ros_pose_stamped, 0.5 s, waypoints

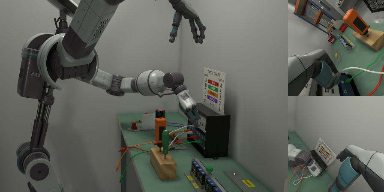R 500 -334 1457, 0 0 -100, 100 0 0, 119, tips 21 -14 152, 30 130 154, 6 130 155. L 620 -282 1044, 39 -17 -91, 28 96 -6, 1, tips 21 -43 153, 24 -71 155, 9 -56 79. Base. Camera -346 -1419 1470, 50 85 -19, 86 -50 2
right_pose: {position: {x: 0.5000, y: -0.3335, z: 1.4566}, orientation: {x: -0.707, y: -0.707, z: 0.001, w: 0.000}}
right_gripper: {position: 0.1190}
right_thumb: {thumb_x: 0.0213, thumb_y: -0.0136, thumb_z: 0.1519}
right_index: {index_x: 0.0300, index_y: 0.1296, index_z: 0.1536}
right_middle: {middle_x: 0.0057, middle_y: 0.1303, middle_z: 0.1545}
left_pose: {position: {x: 0.6200, y: -0.2819, z: 1.0441}, orientation: {x: 0.131, y: 0.967, z: -0.062, w: 0.209}}
left_gripper: {position: 0.0006}
left_thumb: {thumb_x: 0.0215, thumb_y: -0.0428, thumb_z: 0.1527}
left_index: {index_x: 0.0242, index_y: -0.0714, index_z: 0.1548}
left_middle: {middle_x: 0.0085, middle_y: -0.0562, middle_z: 0.0786}
base: {forward: 0.0000, left: 0.0000, turn_left: 0.000}

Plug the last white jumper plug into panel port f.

right_pose: {position: {x: 0.4999, y: -0.3336, z: 1.4569}, orientation: {x: -0.707, y: -0.707, z: 0.000, w: 0.000}}
left_pose: {position: {x: 0.6256, y: -0.2862, z: 1.0445}, orientation: {x: 0.131, y: 0.967, z: -0.062, w: 0.209}}
left_gripper: {position: 0.0000}
left_thumb: {thumb_x: 0.0241, thumb_y: -0.0568, thumb_z: 0.1487}
left_index: {index_x: 0.0266, index_y: -0.0567, index_z: 0.1498}
left_middle: {middle_x: 0.0085, middle_y: -0.0563, middle_z: 0.0786}
base: {forward: 0.0002, left: 0.0002, turn_left: 0.000}
